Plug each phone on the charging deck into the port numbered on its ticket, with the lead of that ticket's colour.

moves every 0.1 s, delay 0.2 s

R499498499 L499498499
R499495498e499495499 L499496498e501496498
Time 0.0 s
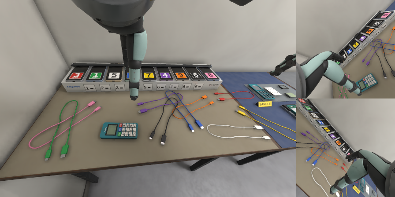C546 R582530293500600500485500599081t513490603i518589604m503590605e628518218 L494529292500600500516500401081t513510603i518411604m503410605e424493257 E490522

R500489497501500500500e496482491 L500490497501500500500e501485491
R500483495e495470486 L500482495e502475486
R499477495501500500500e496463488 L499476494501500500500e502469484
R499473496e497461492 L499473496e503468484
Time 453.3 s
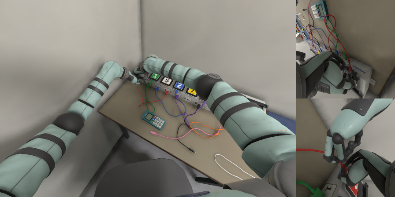C555 R490627383513596525413499548002t516529590i515549592m506537553e556570311 L483621376517552584423454544018t514482590i514439591m505464562e433592284 E491546

R499498497 L498497496
R497497495t500506497i500493496 L497495493
R495496493t500504498i500495497 L496493491
R493494492500501500500t500503499i500496498 L495493490
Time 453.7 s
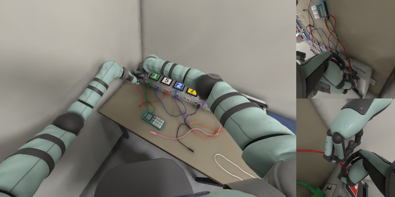C555 R490627383513596525413499548002t516529590i516549592m506537553e556570311 L483620376517552584423454544018t514482590i514439591m505464562e432592283 E491546

R491493492m500500501 L495493490
R490493493 L496495492
R490494494 L498496495
R493495496
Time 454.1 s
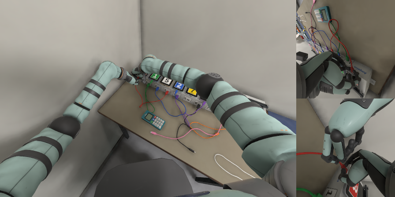C555 R487626380513596525413499549002t515528590i516549592m506537553e556569311 L481618372517552584423454544018t514482590i514439591m505464562e428594281 E491546

R496496497500501501500
hold
R500498498
hold
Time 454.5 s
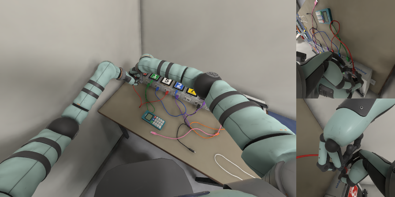C555 R484624379513596525413499550002t515528590i516549592m506537554e554569311 L480617371517552584423454544018t514482590i514439591m505464562e427595281 E491546

hold
hold
hold
L499499498
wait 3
R506500500500500501500
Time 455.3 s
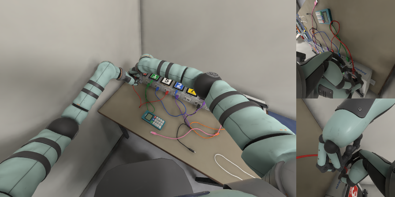C555 R484624379513596525413499550002t515528590i516549592m506537554e554569311 L480617371517552584423454544018t514482590i514439591m505464562e427595280 E491546

R512502503500501503500
R514503504500501505500 L501498500
R513502504500501504500 L502499500499500500500
R508502503500501503500 L502500501
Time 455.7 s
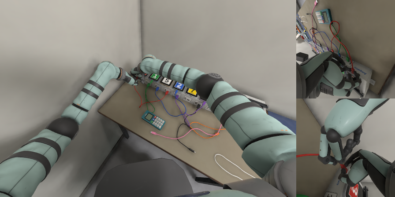C555 R487625380510596524414496551002t515528590i516549592m506537554e556570311 L480618371517552584423454544018t514482590i514439591m505464562e427595280 E491546

R504502503500500501500 L502501503
R502500502 L503501504500499501500
R501499500500499500500 L503502504499499501500
R501499499500494500500 L503501504
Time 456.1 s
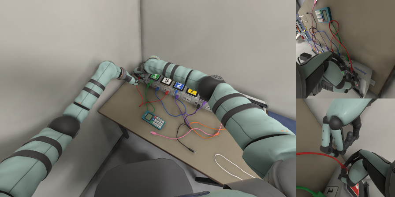C555 R490627382507597524414493551002t515528590i516549592m506537554e559571311 L481618373517553583423455544018t514482590i514439591m505464562e428594282 E491546

R501499499500491500500 L503501504499499500500
R501498499500505500500e497495502 L503502504
R502498499500520500500 L503501503
R501497500501506500500t500504498 L502500502500500501500
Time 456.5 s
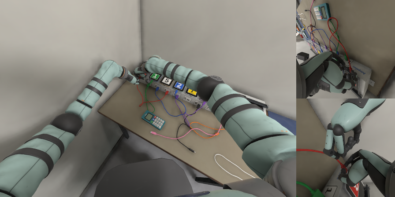C555 R490627383505597524411493546002t515528591i516549592m506537554e558572310 L482620375515554583422455544018t514482590i514439591m505464562e431592283 E491546

R501498499501486500500
R502498499500489500500 L501499500
R502498500500500500500t500505498
R501498500500503500500t500506498i500495498m500500499 L500498499
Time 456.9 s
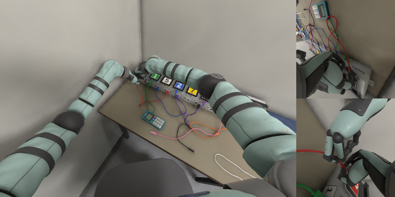C555 R490627383506597525412493547002t516528590i516549592m506537554e559570311 L483621376515554583423454544018t514482590i514439591m505464562e433590285 E491546

R501499499500502500500t500507497i500494497
R501499499i501493497
Rt500508496i501492496
hold
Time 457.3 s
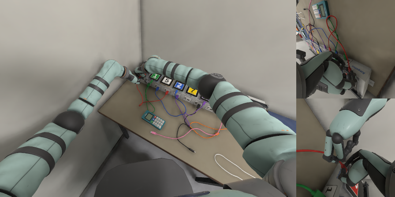C555 R490627383507597524414493550002t516529590i515549592m506537553e558570311 L483621376515554583423454544018t514482590i514439591m505464562e433590285 E491546

hold
R501498498 L499498497
R500498497 L498496495
R498497495 L497495493
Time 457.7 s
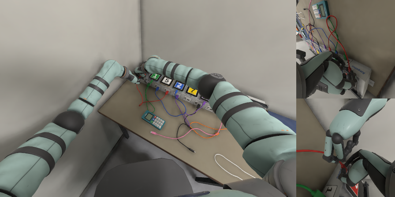C555 R490627383507597524414493550002t516529590i515549592m506537553e558570311 L483621376515554583423454544018t514482590i514439591m505464562e433590285 E491546

R495496493500501500500t500505497i501494497 L496494491
R492495492t500503498i501496498 L496492490
R490493492500501500500 L495493490
R490493493500502500500m500500501 L496495493
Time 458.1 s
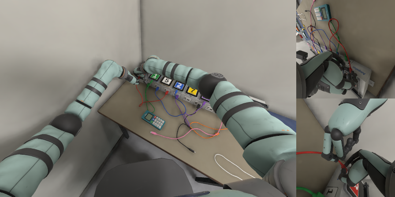C555 R489626381507597524414494551002t515529590i515549592m506537553e559569311 L481619373515554583423454544018t514482590i514439591m505464562e430592283 E491546

R491493494500502501500 L498495495
R493495496500502501500 L499497497
R496496497
R498497497
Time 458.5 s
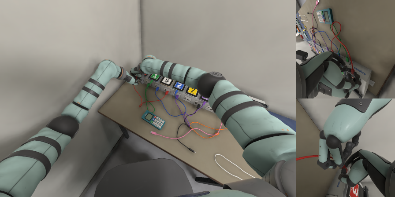C555 R485624379507597524416493553002t515528590i515549592m506537554e557568311 L480617371515554583423454544018t514482590i514439591m505464562e428593282 E491546

hold
hold
hold
R502499499 L500499500
R503499499 L501499501
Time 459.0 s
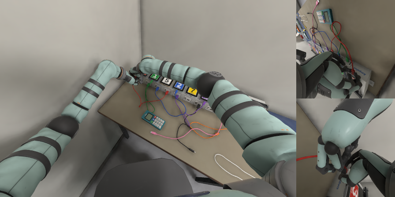C555 R484624379507597524416493554002t515528590i515549592m506537554e557568312 L480617371515554583423454544018t514482590i514439591m505464562e427593281 E491546

R505499500 L502500503
R508500501 L503501504
R509501501 L503500503
R508500501 L502499502
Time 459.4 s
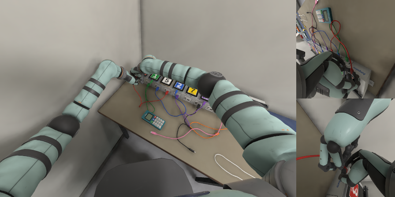C555 R485624380507597524416493554002t515528590i515549592m506537554e557568311 L480618372515554583423454544018t514482590i514439591m505464562e428593282 E491546

R506499500
R504499499
hold
hold
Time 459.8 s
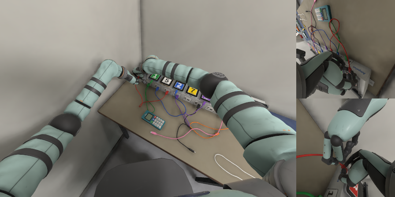C555 R488625380507597524416493554002t515528590i515549592m506537554e559569311 L481619374515554583423454544018t514482590i514439591m505464562e430592283 E491546

hold
R501501500504500503500e503502500
R503503502507501506500
R504502503505501505500 L501499499
R503501502 L501499500
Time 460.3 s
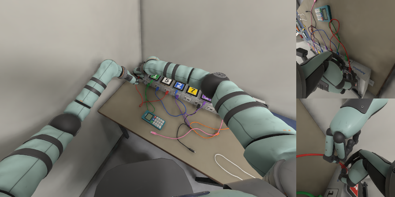C555 R489626381504596528416488553002t515528590i515549592m506537554e561569311 L481618373515554583423454544018t514482590i514439591m505464562e430592283 E491546

R502500501 L502500502
R501500500500499500500 L502501503
R501499500500493500500 L503501503501500499500
R501499499500491500500 L503500503
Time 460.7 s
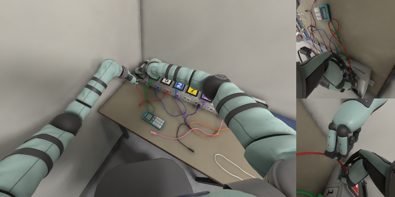C555 R490627383501595530417484553002t515528590i515549592m506537554e563571311 L482619374515554583423454544018t514482590i514439591m505464562e430592283 E491546

R501499499500505500500t501504499e496504498 L502500502
R501498499500519500500e495507497 L502500500
R501498499500506500500 L501499499
R502498500501487500500
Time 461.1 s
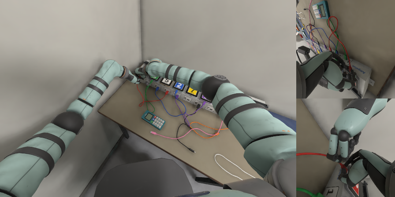C555 R490627383502595530418484555002t515528590i516549592m506537554e562571310 L483620376515554583422455544018t514482590i514439591m505464562e432591284 E491546

R502497501501489500500t500504499
R502497500501501500500i501495497
R501498500t499506498m500500499
Ri501494497
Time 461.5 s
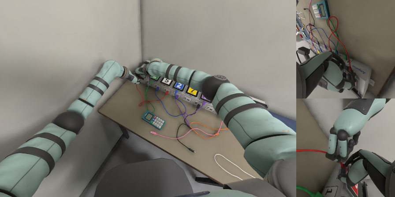C555 R490627384500595531415484550002t516528590i516549591m506537554e562571311 L483620376515554583422455544018t514482590i514439591m505464562e433591285 E491546

Rt500507497i501493497
Rt500508496i501493496
hold
hold
hold
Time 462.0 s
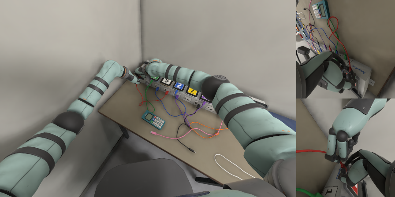C555 R490627384501595531416484552002t516528590i516549591m506537553e562571311 L483620376515554583422455544018t514482590i514439591m505464562e433591285 E491546

hold
hold
L504503501t500498500i500501500
R502499499t500512494i502489494 L509507503t500495500i500505500
